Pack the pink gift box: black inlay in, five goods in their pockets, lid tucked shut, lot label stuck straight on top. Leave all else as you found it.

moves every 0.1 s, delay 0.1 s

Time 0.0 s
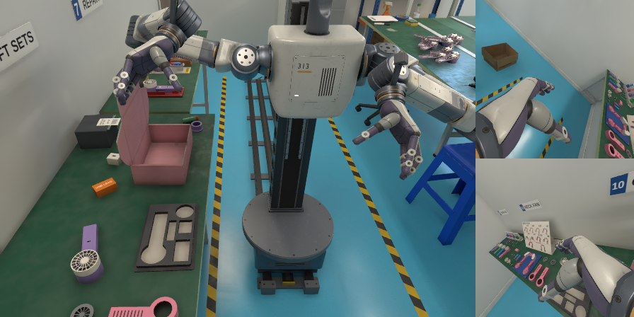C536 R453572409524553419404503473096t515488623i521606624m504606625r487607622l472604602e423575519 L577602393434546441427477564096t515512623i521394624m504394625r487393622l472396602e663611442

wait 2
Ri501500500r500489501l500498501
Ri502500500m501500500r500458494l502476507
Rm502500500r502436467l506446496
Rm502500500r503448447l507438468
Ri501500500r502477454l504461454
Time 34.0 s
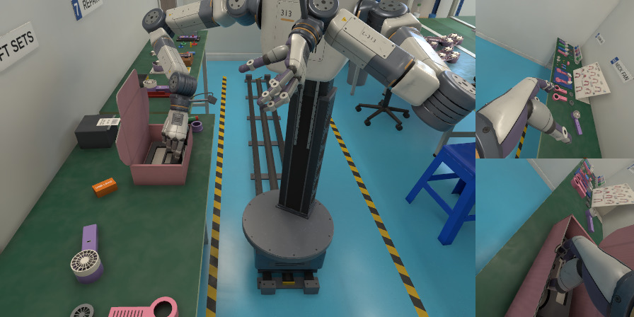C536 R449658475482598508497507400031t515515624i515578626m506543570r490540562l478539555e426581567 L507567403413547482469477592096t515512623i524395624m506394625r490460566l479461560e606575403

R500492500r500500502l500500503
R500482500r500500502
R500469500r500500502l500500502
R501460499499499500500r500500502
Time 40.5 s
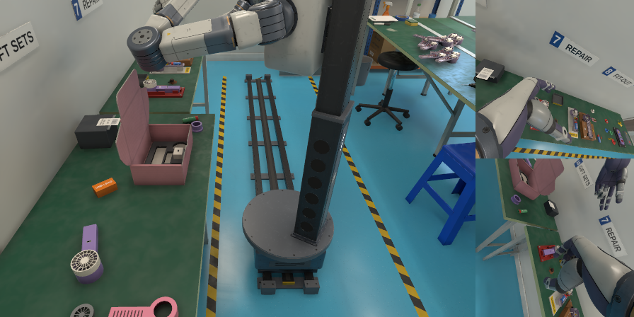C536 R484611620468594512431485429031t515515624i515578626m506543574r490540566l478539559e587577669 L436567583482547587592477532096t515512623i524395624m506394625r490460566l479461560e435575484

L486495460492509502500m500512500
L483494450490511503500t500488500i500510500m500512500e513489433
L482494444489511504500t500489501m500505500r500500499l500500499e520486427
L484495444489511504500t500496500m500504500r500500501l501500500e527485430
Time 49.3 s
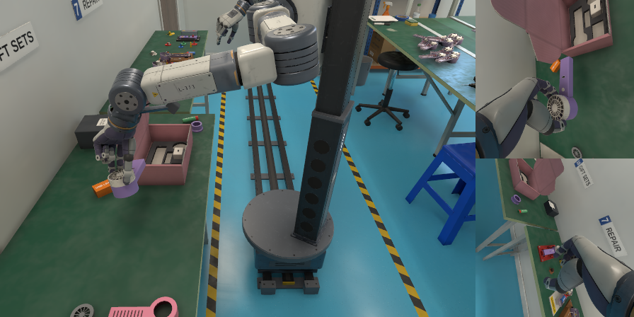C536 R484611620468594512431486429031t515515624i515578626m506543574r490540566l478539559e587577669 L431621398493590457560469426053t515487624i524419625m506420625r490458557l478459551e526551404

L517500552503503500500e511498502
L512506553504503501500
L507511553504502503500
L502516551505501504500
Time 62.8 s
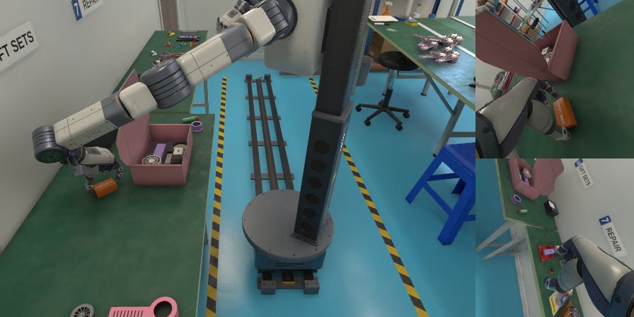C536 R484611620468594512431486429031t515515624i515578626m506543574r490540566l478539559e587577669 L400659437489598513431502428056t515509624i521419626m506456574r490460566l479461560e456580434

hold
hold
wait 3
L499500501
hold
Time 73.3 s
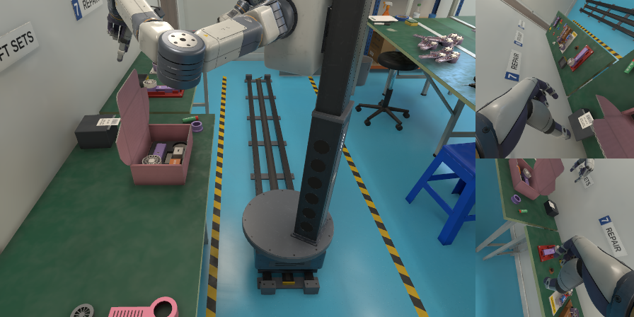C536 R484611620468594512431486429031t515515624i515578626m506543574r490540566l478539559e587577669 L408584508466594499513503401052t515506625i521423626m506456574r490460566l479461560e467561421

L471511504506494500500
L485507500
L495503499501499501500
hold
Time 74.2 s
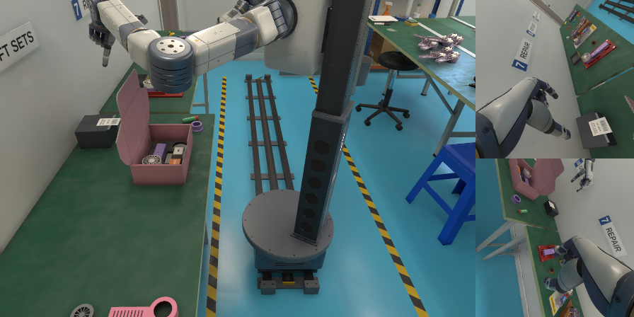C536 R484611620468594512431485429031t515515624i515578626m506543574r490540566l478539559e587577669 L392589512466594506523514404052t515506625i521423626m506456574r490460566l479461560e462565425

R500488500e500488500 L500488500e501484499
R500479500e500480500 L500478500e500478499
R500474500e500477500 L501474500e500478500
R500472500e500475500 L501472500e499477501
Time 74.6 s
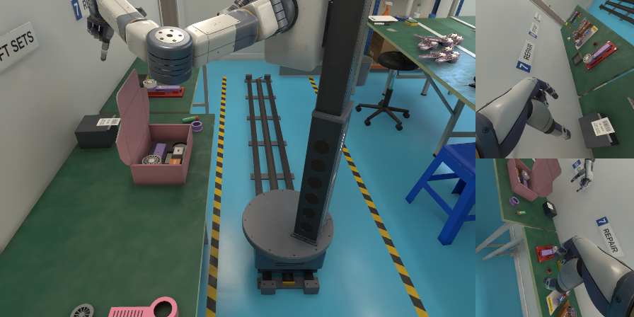C536 R484605620468594512431485429031t515515624i515578626m506543574r490540566l478539559e587572669 L392582512466594506523514404052t515506625i521423626m506456574r490460566l479461560e463559424

R500473500e500475500 L500473500e500476500
R500476500e500476500 L500476500e500476500
R500480500e500478500 L500480500e501477499
R500486500e501480500 L500485500e501479499
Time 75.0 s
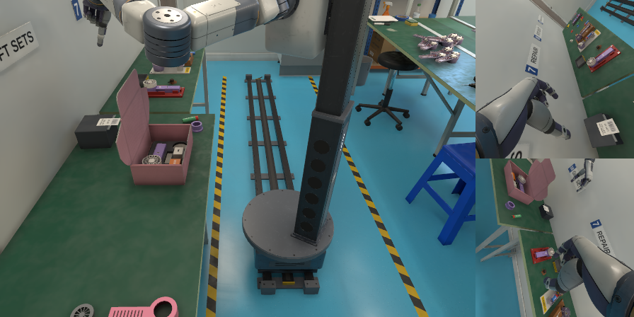C536 R484594620468594512431486429031t515515624i515578626m506543574r490540566l478539559e587562669 L392572512466594506523514404052t515506625i521423626m506456574r490460566l479461560e462549425

R500493500 Le501488499
hold
hold
hold
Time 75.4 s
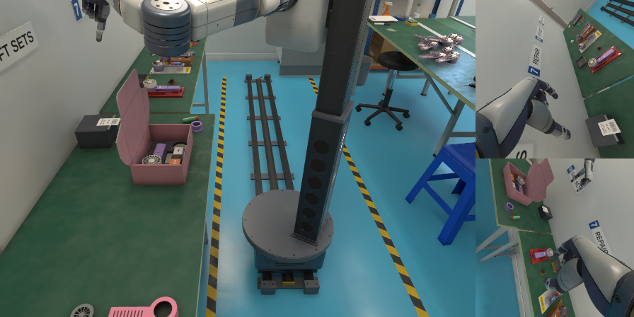C536 R484592620468594512431486429031t515515624i515578626m506543574r490540566l478539559e587557669 L392569512466594506523514404052t515506625i521423626m506456574r490460566l479461560e463544424

hold
hold
B500500502
R500500500 B500500509
B500500518
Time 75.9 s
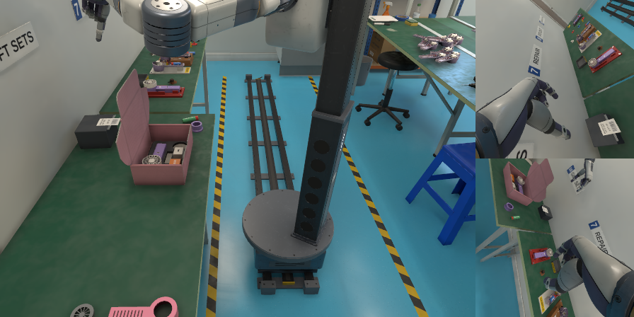C536 R483591620468594512431485429031t515515624i515578626m506543574r490540566l478539559e587557669 L392569511466594506523514404052t515506625i521423626m506456574r490460566l479461560e463544424

B500500528
B500500538
B500500547
B500500554
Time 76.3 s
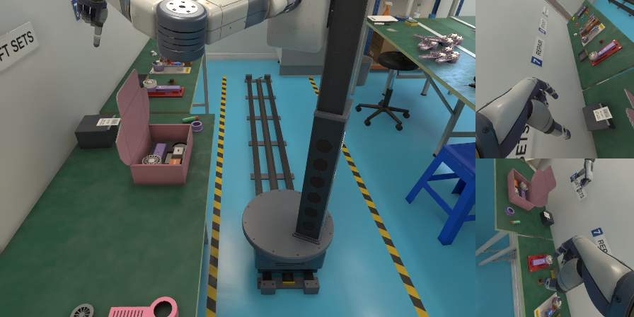C536 R475591612467594508438485423031t515515624i515578626m506543574r490540566l478539559e576557670 L395569496466594502532514406052t515506625i521423626m506456574r490460566l479461560e471544417

B500500560
B500500567
B500500572
B500500577
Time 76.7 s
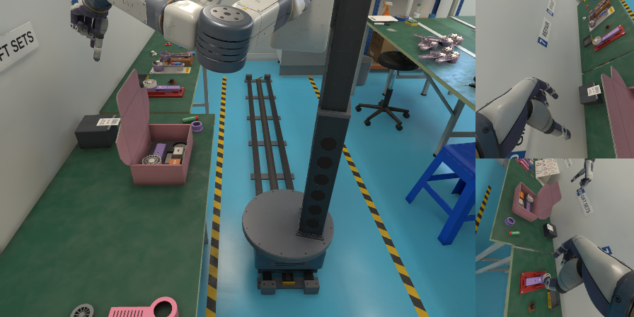C536 R463591597466594503451486414031t515515624i515578626m506543574r490540566l478539559e551557671 L402569470466594497546514413052t515506625i521423626m506456574r490460566l479461560e492544403

B500500580
B500500580
B500500582
B500500582
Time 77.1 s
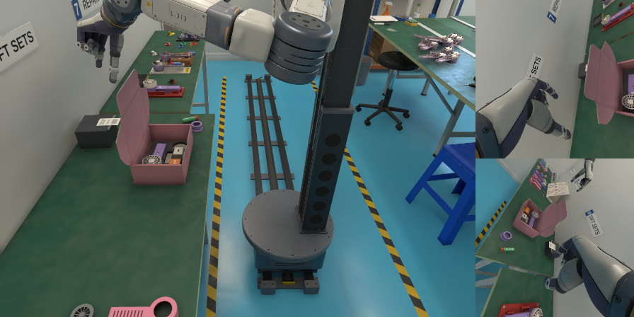C536 R450591572467594495473486405031t515515624i515578626m506543574r490540566l478539559e518557664 L420569434467594489566514426052t515506625i521423626m506456574r490460566l479461560e524544390

B500500581
B500500578
B500500573
B500500570
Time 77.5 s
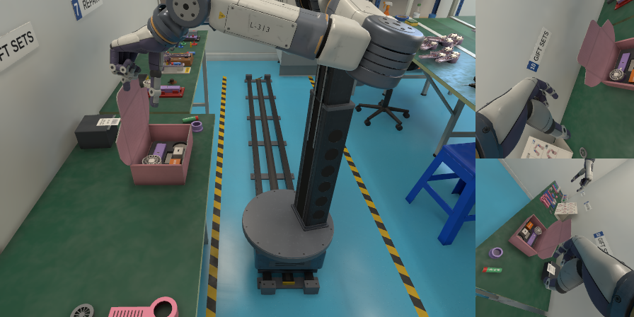C536 R442591544469594487497486401031t515515624i515578626m506543574r490540566l478539559e486557650 L447569403471594482581514444052t515506625i521423626m506456574r490460566l479461560e558544385

B500500564
B500500557
B500500550
B500500542
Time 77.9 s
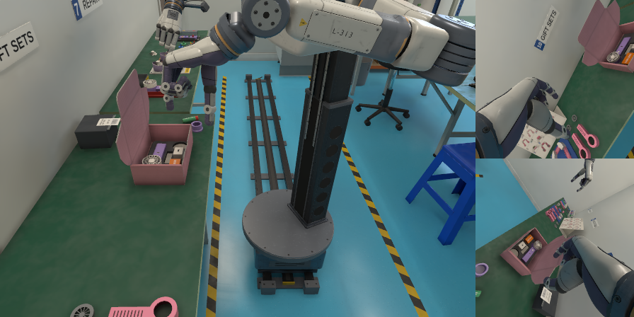C536 R442591518472594481518486403031t515515624i515578626m506543574r490540566l478539559e464557633 L477569381475594476592514462052t515506625i521423626m506456574r490460566l479461560e587544387

B500500533
B500500524
B500500514
hold
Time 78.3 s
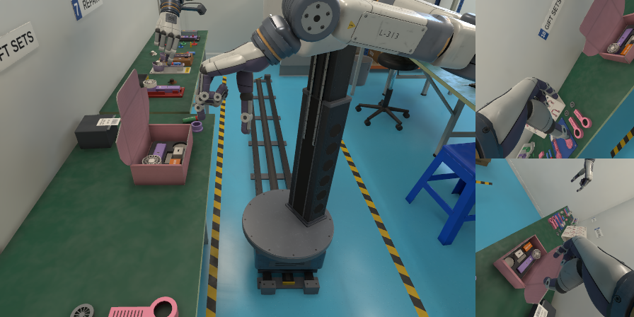C536 R443591508474594479527486405031t515515624i515578626m506543574r490540566l478539559e454557622 L491569374478594474595514471052t515506625i521423626m506456574r490460566l479461560e601544391

hold
R500501501500501500500t500499500i500501500 B500500500
R500506504500504499500t500487500i500513500
R499512508500508498500t500486500i500514500
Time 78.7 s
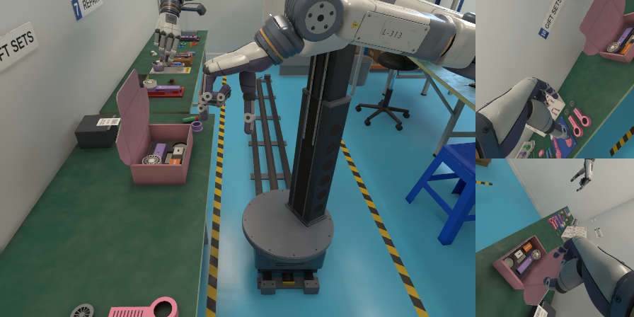C536 R443592508474594479526485404032t515514624i515579626m506543574r490540566l478539559e453557621 L491569374478594474595514471052t515506625i521423626m506456574r490460566l479461560e602544391

R495520513500513498500
R491526517499518497500
R489529519500520497500
R489530519500520496500
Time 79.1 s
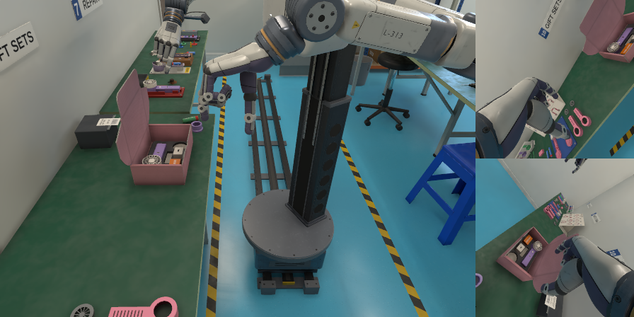C536 R442599512473595483509485402051t515501624i515592626m506543574r490540566l478539559e457556626 L491569374478594474595514471052t515506625i521423626m506456574r490460566l479461560e602544391

R491530517500520497500
R493531517501520497500
R497531516501520497500
R499530516501520496500
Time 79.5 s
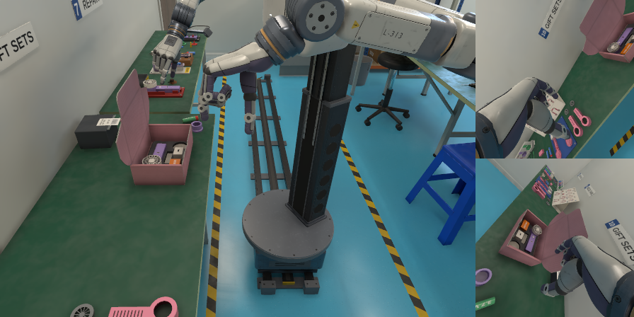C536 R438613521475596492477486404052t515501624i515592626m506543574r490540566l478539559e461557630 L491569374478594474595514471052t515506625i521423626m506456574r490460566l479461560e602544391

R502529515501520497500
R504529515502520497500
R506528514502519497500
R508528514502520497500
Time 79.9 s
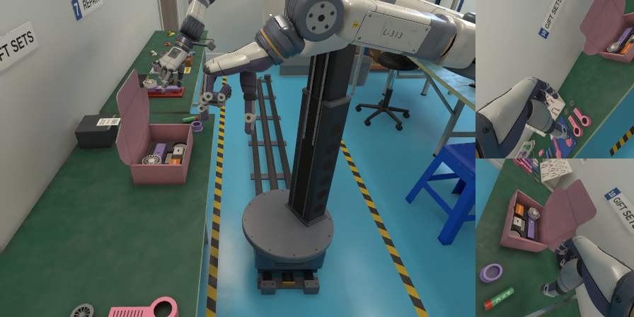C536 R439625528478598500450489414052t515501624i515592626m506543574r490540566l478539559e464563630 L491569374478594474595514471052t515506625i521423626m506456574r490460566l479461560e602544391

R510528513502520497500
R511527513502520497500
R512526513502520497500
R513526512503520497500
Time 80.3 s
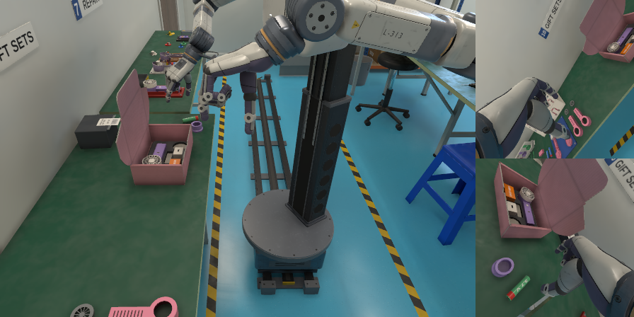C536 R443637533484598507428493431052t515501624i515592626m506543574r490540566l478539559e466571629 L491569374478594474595514471052t515506625i521423626m506456574r490460566l479461560e602544391

R513525511503519497500e506524490
R513523510502519497500e506522490
R511518508502516498500
R509513506502511499500
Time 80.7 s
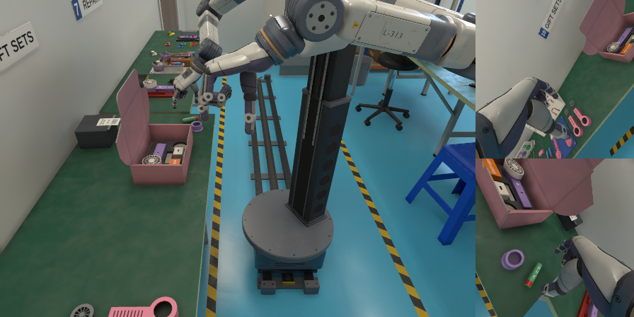C536 R449647538491599514412499453052t515501624i515592626m506543574r490540566l478539559e469580626 L491569374478594474595514471052t515506625i521423626m506456574r490460566l479461560e602544391

R505507504
R502503501500502500500
hold
hold
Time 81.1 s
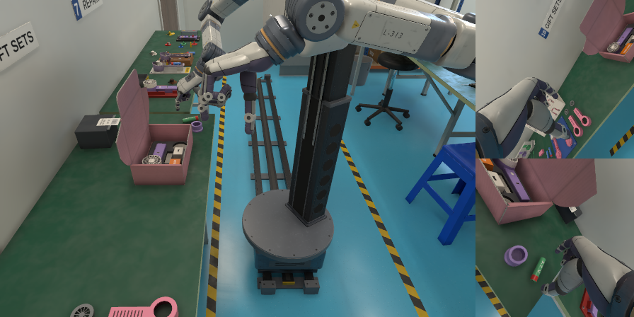C536 R451649539493599515408500460052t515501624i515592626m506543574r490540566l478539559e471584624 L491569374478594474595514471052t515506625i521423626m506456574r490460566l479461560e602544391

hold
R500509500
R500518500
R500523500
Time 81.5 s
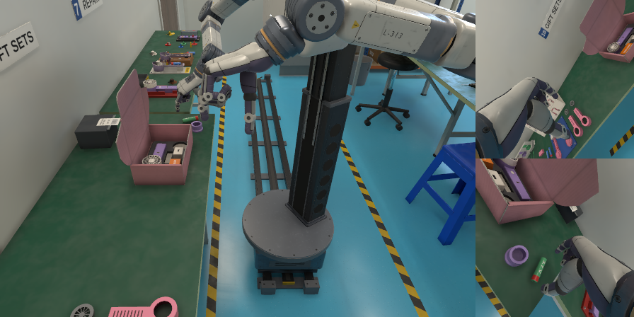C536 R451652539493599516408500460052t515501624i515592626m506543574r490540566l478539559e471585624 L491569374478594474595514471052t515506625i521423626m506456574r490460566l479461560e602544391

R500522500
R500519500
R501516500
R501510500
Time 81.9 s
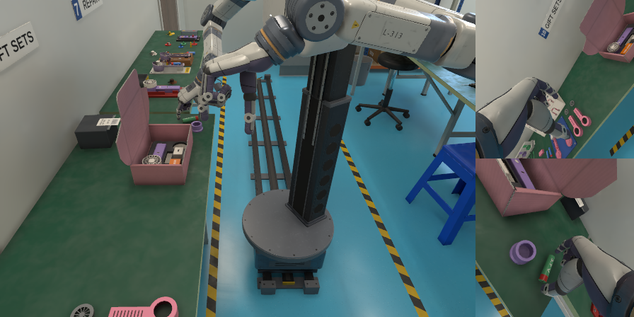C536 R450660539493599516408500460052t515501624i515592626m506543574r490540566l478539559e473588622 L491569374478594474595514471052t515506625i521423626m506456574r490460566l479461560e602544391

hold
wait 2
Rt500505500i500496500
hold
Rt500505500
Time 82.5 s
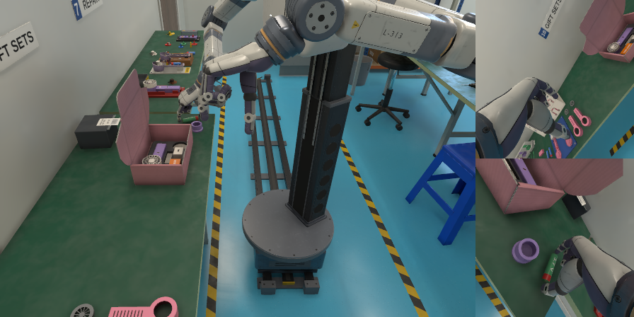C536 R451662539493599515408500460049t514503624i515590626m506543574r490540566l478539559e474589622 L491569374478594474595514471052t515506625i521423626m506456574r490460566l479461560e602544391

Rt500505500i500496500
Rt500505500i500496500
Rt500505500i500496500
Rt501500500i500501500
Rt501503500i501496500r500500499
Rt501508500i501492500m500500498r500500497l501500498
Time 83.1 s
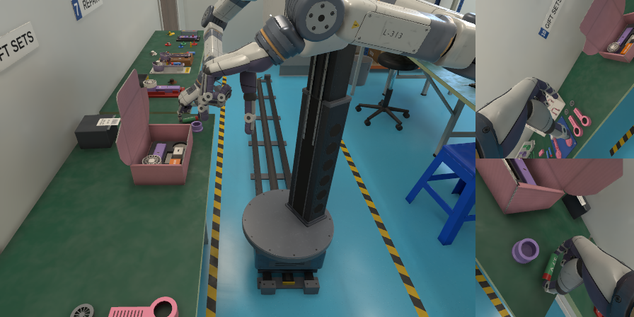C536 R451662539493599515408500460041t515508624i515586626m506543574r490540566l478539559e474589622 L491569374478594474595514471052t515506625i521423626m506456574r490460566l479461560e602544391

Rt500512500i501488500m500500497
R500496500m500500497r500500497l501501497
R500489500t500512499i500488499m500500497r500500497
R499481496500497500500m500500497l501500498
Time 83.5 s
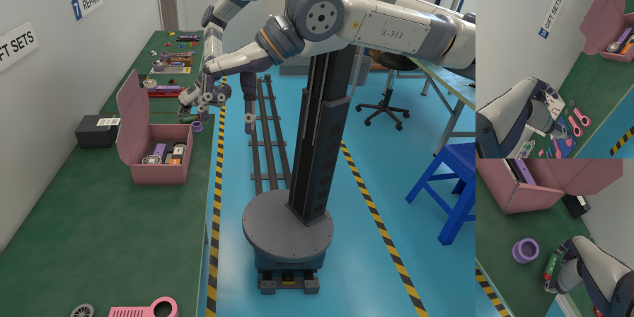C536 R451661539493599515408500460039t515510625i515585626m506543571r490540563l479540557e474589622 L491569374478594474595514471052t515506625i521423626m506456574r490460566l479461560e602544391

R499473487500492500500m500500497r500500497l500500498
R499471478500486499500m500500497l500500498e486492495
R499471472500482500500e484493491
R498474469500481500500m500500497r500501497l500501498
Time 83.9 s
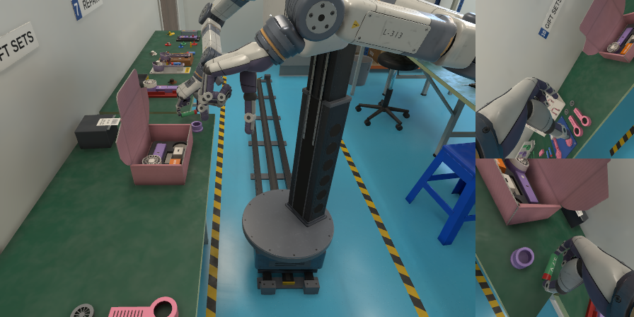C536 R450652535492599515413500450039t515509624i515585625m506543568r490540560l479540554e471586622 L491569374478594474595514471052t515506625i521423626m506456574r490460566l479461560e602544391

R497475467500481499500
R496476465500481499500
R495478463500480500500m500501498r500501498l500501498
R495482462500480500500
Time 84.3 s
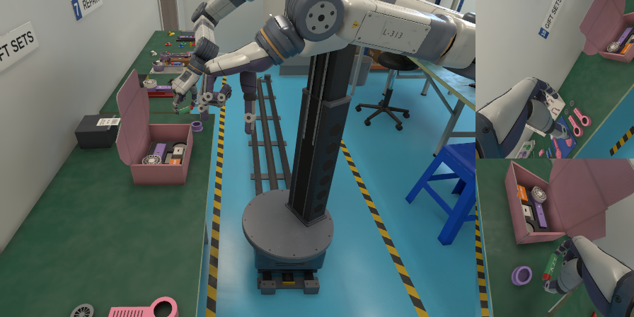C536 R449641521488599512430501429039t515510624i515585625m506543565r490541557l478541552e464585616 L491569374478594474595514471052t515506625i521423626m506456574r490460566l479461560e602544391

R493484460499480500500
R493487459499481500500m500501499r499502499
R492492458499481500500
R491498456499481500500e482499467
